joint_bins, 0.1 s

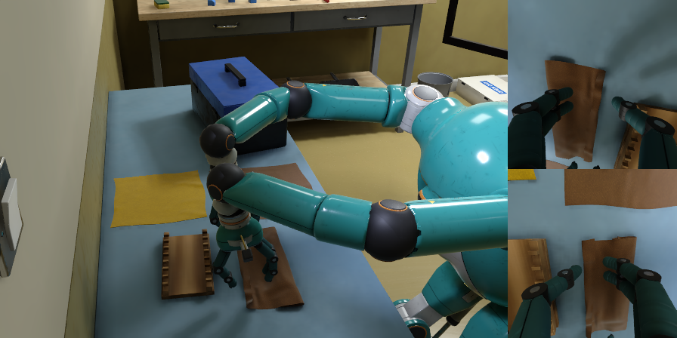R joints 121 41 -77 63 103 -99 -130, 590 -80 52, -18 0 -98, -98 0 18, 30, tips 0 -24 146, 12 23 147, -12 24 147. L joints 126 43 -86 63 -70 94 47, 597 92 54, -17 0 -99, 99 1 -17, 56, tips 0 37 145, 12 -36 147, -12 -36 147. Torso joints 337. Base. Camera 736 892 788, -16 -85 -51, -98 19 0

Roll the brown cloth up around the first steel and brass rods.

129 133 129 136 127 128 131 60 128 128 128 128 128 128 128 128 128 131 131 129 138 127 126 136 114 128 128 128 128 128 128 128 128 128 128 128 128 128
